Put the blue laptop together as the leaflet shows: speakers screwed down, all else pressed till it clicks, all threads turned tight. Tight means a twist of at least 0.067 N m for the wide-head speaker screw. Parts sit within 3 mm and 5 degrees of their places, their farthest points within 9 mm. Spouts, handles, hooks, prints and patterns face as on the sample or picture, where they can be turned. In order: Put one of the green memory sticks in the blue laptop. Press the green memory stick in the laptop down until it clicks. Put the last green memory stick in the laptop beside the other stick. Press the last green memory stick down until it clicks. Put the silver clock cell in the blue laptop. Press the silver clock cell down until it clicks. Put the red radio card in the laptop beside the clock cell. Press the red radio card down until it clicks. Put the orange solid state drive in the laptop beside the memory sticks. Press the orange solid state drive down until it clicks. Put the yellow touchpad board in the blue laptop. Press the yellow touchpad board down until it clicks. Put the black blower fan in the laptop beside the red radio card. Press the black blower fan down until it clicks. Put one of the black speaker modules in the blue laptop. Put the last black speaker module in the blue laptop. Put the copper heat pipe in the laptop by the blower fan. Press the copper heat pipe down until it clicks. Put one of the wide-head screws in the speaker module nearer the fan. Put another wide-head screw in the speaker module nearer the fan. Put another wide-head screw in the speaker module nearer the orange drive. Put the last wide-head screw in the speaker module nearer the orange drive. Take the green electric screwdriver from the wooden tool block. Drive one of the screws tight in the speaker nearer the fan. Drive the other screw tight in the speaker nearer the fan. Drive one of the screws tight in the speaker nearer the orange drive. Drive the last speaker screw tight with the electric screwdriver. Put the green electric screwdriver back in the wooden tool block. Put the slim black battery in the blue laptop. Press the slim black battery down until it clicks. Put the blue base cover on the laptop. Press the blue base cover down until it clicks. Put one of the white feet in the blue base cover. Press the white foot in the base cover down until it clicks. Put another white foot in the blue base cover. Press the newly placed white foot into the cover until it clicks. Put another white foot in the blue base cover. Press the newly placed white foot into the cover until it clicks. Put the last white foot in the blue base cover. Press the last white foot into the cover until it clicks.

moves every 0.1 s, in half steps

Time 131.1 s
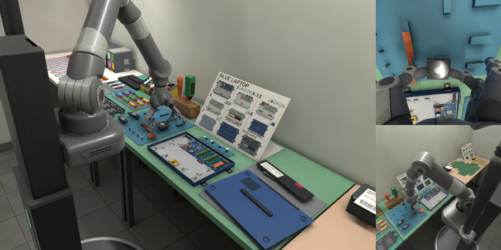C528 R478675575505600503584494554046t500464659i530612666m500533662r470608670e434525532

Ri500506496r500502498
Ri500506496r500502498
hold
hold
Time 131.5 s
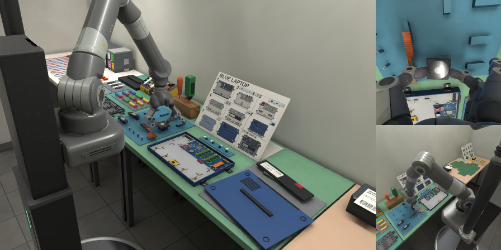C528 R478675575505600503584495554046t500464659i530619662m500533662r470605672e434525532

R509492492
R519482479500498500500
R539480457499494502500
R560484435498492503500
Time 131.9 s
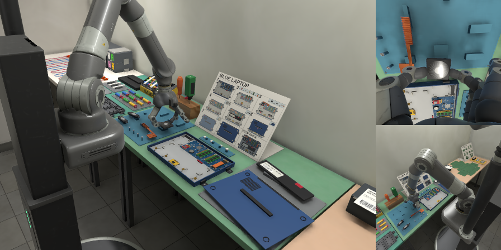C528 R484671568504600503582495557046t500464659i530619662m500533662r470605672e437522529

R573492422496490505500
R575500419496490505500
R565510429496492505500
R553518445498494503500
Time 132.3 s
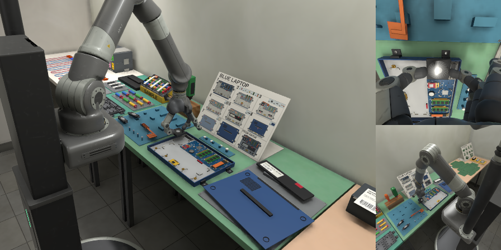C528 R499672552500600500578499562046t500464659i530619662m500533662r470605672e451521522

R533524467499496502500
R513524487
R502514497
hold
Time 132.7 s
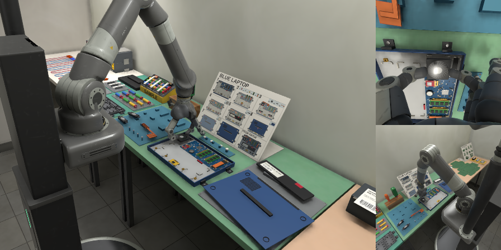C528 R502676549500600500577500563046t500464659i530619662m500533662r470605672e458523522

hold
Ri500506495r500503498
hold
hold
Ri500502498r500503498
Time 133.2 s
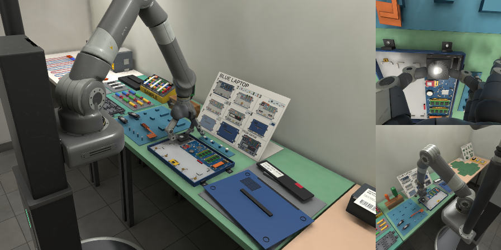C528 R502676549500600500577500563046t500464659i530625657m500533662r470604673e457523522

Ri500502498
hold
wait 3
R498508499
R497514500500498500500
